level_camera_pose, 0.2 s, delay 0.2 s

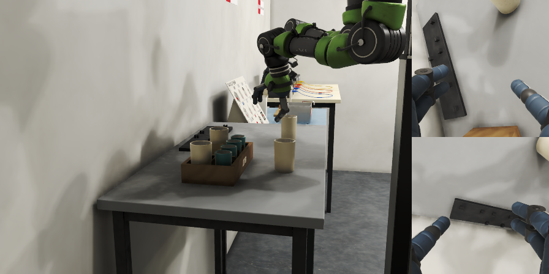R 240 162 1723, -40 91 -13, 22 -4 -98, 77, tips 0 -48 146, 12 47 147, -12 46 147. L 200 215 1408, -20 78 60, 60 58 -56, 78, tips 0 48 145, 12 -47 147, -12 -47 147. Base. Camera 355, 0 21 98, 100 2 0
R560541681460591487522496402077t500500500i500500500m500500500 L550554602480578560560558444078t500500500i500500500m500500500 B500500500

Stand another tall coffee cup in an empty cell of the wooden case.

R560541681460591487522496402078 L568558628506580560591521463078
